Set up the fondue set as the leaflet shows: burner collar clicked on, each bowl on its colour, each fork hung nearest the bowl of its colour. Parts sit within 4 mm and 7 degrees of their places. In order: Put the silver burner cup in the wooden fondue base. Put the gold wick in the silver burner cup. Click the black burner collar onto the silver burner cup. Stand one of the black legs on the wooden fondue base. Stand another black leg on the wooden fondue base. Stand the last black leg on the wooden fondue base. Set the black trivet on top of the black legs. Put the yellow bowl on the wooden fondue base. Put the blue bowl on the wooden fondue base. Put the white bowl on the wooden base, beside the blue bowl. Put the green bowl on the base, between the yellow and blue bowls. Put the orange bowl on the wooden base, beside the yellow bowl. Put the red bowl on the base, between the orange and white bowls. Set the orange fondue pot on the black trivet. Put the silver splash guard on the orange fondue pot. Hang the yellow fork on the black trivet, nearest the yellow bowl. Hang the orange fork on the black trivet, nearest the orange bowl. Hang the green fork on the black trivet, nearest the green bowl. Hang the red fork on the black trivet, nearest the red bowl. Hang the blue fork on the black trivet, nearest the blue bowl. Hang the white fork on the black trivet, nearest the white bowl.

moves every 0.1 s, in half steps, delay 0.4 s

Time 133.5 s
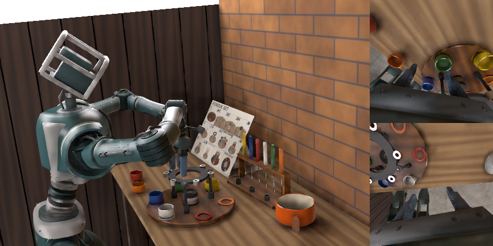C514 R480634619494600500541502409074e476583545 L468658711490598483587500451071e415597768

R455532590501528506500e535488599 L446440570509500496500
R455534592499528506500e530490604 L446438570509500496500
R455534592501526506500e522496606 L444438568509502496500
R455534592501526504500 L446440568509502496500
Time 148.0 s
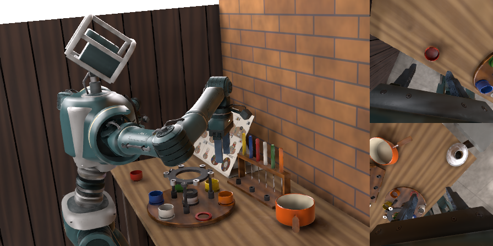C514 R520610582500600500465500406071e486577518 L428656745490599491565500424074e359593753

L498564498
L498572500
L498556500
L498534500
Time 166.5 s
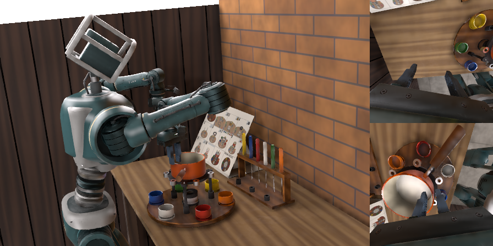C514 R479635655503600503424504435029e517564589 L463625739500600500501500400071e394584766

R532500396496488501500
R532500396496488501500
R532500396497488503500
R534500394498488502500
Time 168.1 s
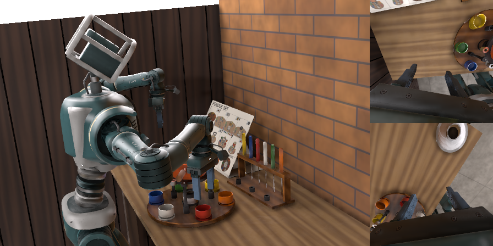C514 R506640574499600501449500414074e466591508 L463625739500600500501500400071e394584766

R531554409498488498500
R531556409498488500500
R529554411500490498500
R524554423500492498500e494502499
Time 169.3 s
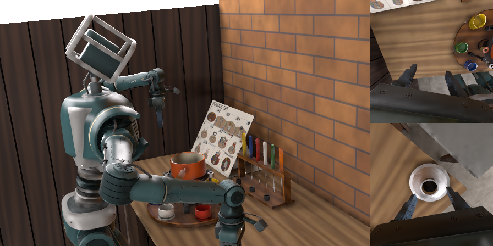C514 R520672529500600500467500406074e453594505 L463625739500600500501500400071e394584766

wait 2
R501512506
R502524510498500502500
R502536508
R501542504
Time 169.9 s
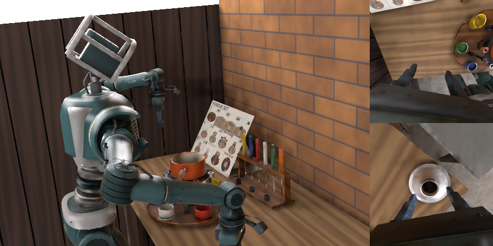C514 R520673529501600500466500406074e453594505 L463625739500600500501500400071e394584766

R498532500
R498518500500500500460
R500508500500500500460
R500506500500500500460
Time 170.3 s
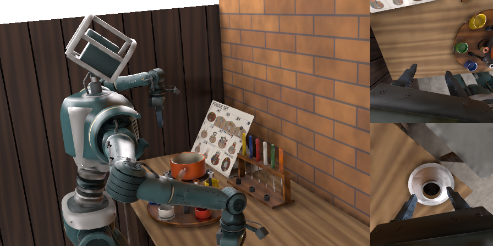C514 R521680531499600499466499406074e458593506 L463625739500600500501500400071e394584766

R500502500502500500460
R500502500502500500490
R500502500500500500490
R500502500500500500490
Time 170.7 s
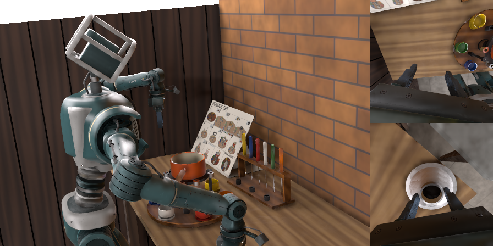C514 R521682531499600499466499406056e459593506 L463625739500600500501500400071e394584766

hold
hold
hold
hold
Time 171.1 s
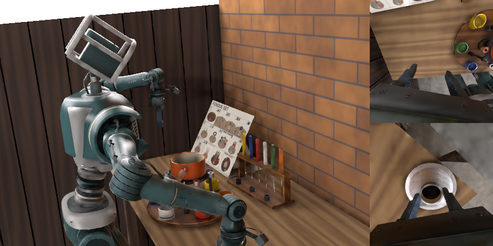C514 R521682531499600499466499406055e459593506 L463625739500600500501500400071e394584766

R500478502
R500454508
R495436532500496500500
R491430559500490500500
R488430576500488500500
R488432583500486500500
R486434585500486500500
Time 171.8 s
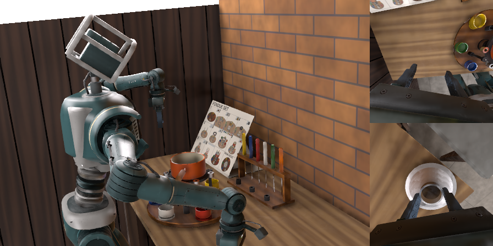C514 R520674534500600500468500405055e456593505 L463625739500600500501500400071e394584766

R486434585502486500500
R487434587502486502500
R486434585500486502500
R486434585500486500500
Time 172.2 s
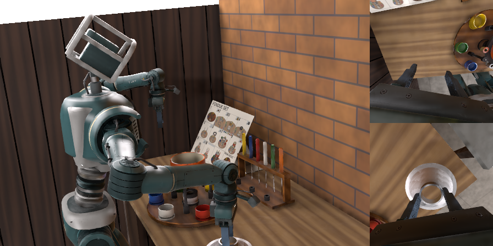C514 R517659551500600499477499403055e459592506 L463625739500600500501500400071e394584766

R486434585500486500500
R486434585500488500500
R487434587502488500500
R487436587502486502500e577458550
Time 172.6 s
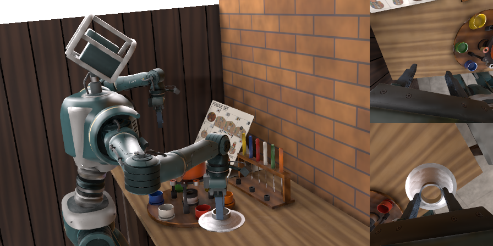C514 R514645569500600500488500401055e470589509 L463625739500600500501500400071e394584766

R487440587500486502500
R487450589500486500500
R484462594502486500500
R484474600502486500500e568458585
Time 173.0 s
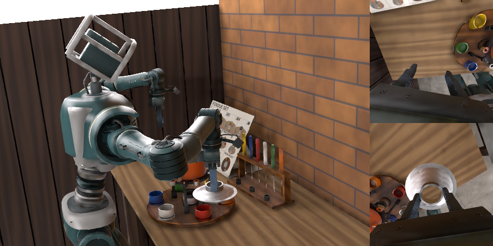C514 R511631588500600500498500400055e487583518 L463625739500600500501500400071e394584766

R484484604500486500500e564456594
R482494604500486500500e558464602
R483498606502488500500e548472606
R483500606502488500500e541480608
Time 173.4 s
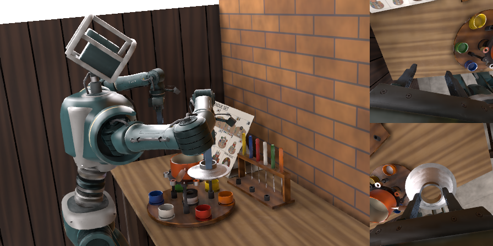C514 R508622609500600500508500400055e503573534 L463625739500600500501500400071e394584766

R483500608502486500500e531482612
R482500611502486500500
R483500608502486500500
R483500606502486500500
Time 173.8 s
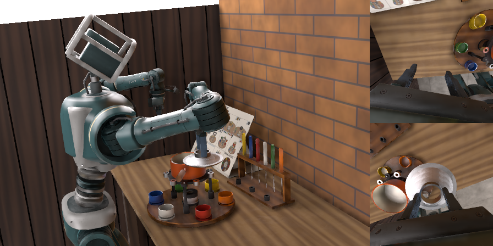C514 R504621631500600500518500402055e514566557 L463625739500600500501500400071e394584766

R484502604502486500500
R487512589502488500500
R491520570502492500500e491504570
R496526538
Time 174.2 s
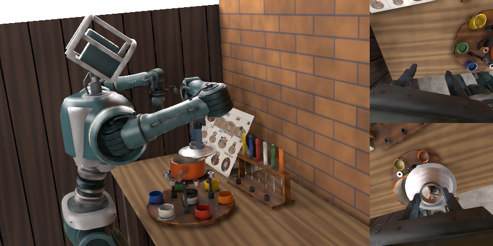C514 R500621655499600500528500404055e517564582 L463625739500600500501500400071e394584766

R501524512500498498500
R502518500
R502508498
hold
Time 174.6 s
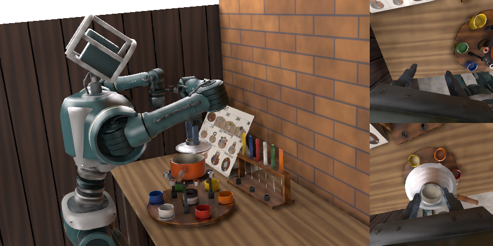C514 R497625670499600500534500406055e516565598 L463625739500600500501500400071e394584766

hold
hold
hold
hold
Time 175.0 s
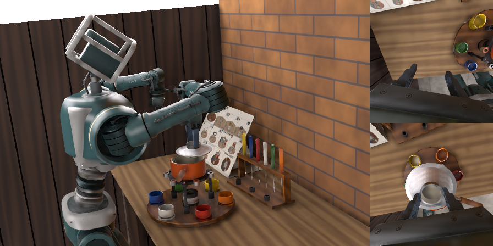C514 R497627670500600500535500406055e516567598 L463625739500600500501500400071e394584766

R488502494
R477504489
R470508486
R468514485
R477520489498500502500
R491520496
R498518498
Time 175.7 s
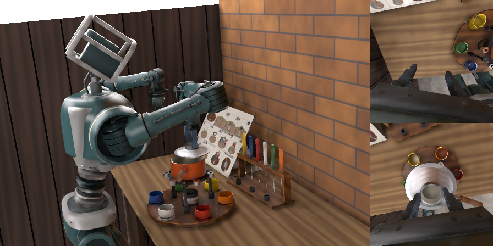C514 R494628669500600500535500406055e516566597 L463625739500600500501500400071e394584766

R500514500500500500515
R500508500
hold
hold
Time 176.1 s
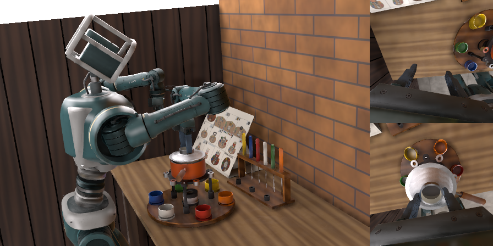C514 R490632667499600499534500406055e517568598 L463625739500600500501500400071e394584766

hold
hold
R500480500 L520500496502498498460
R501462496 L543498490501494496460
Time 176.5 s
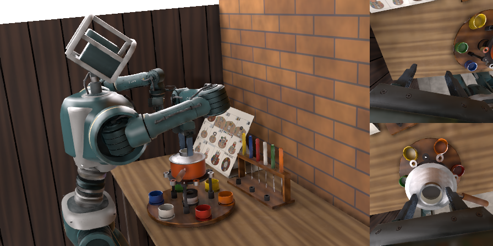C514 R490633667499600499534500406070e517569598 L463625739500600500501500400071e394584766

R511456477 L570498482501488494460e564480502
R519464455 L589498476503486493500
R527478428 L599496474504486491500
R531492411e505498403 L601498473502484489500
R533498402e500504389 L599498474502484489500
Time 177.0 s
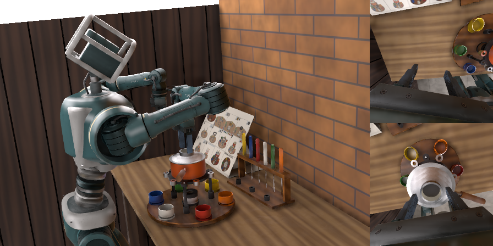C514 R490628666499600499535500406070e517566595 L469624738502600500504500400057e402582767

R535500402e492510391 L599498476502484489500
R535500402e484514391 L599498476502484489500
R534500404e476516393 L599498476504486489500
R534500404500500500500e468522394 L599498474504486489500
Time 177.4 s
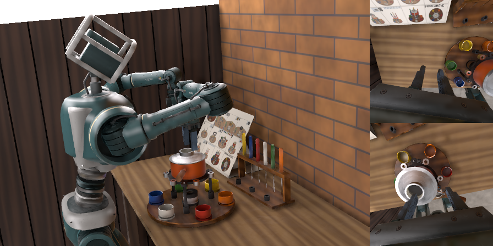C514 R496624650500600500535500406070e517566575 L490624732508600502515501401030e422578765

R535500402e459522399 L601496475504484489500
R535500402 L601496475502484489500
R534500404 L599498476502486489500
R534500404 L600498478504486489500
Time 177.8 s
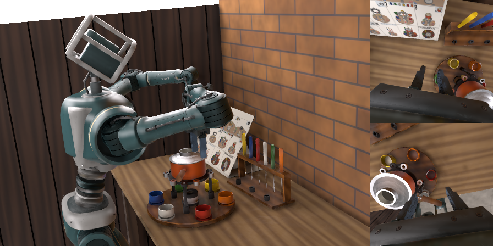C514 R504624629500600500535500406070e512570551 L511623727514599506526502403030e439576758

R536498404 L598498478504484489500
R536498404 L580508482502488491500
R534500406 L559520491501492494500
R526500426 L533526501
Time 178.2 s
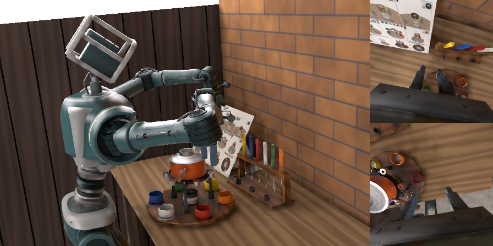C514 R512624608500600500535500406070e501576531 L533623721520597509537501407030e456576746

R519500449 L515524503502498498500
R508500474 L505514503
R503500493500500500500 L500506502
L500502502
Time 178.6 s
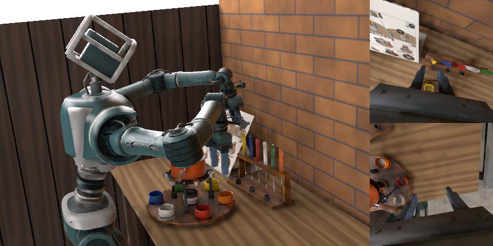C514 R519624587500600500534500406070e488582519 L548625718524596512545500411030e465578737

hold
R500500500
hold
hold
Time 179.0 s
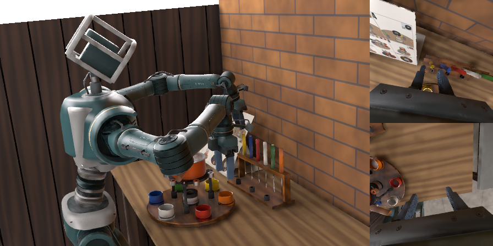C514 R521624582500600500535500406070e486583517 L549628718525596513545500411030e465579737

hold
L500508498
L501518494
L505532495
L508540498
L509540502498500500500
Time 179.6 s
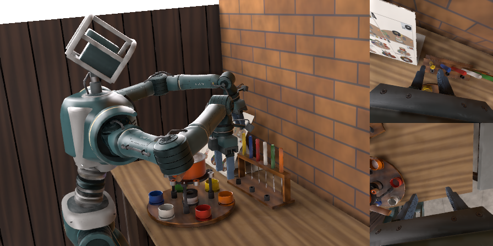C514 R521624582500600500535500406070e486583517 L549629718525596513545500411030e465579737

L509536504
L507524503
L502512502500502500470
L502504500
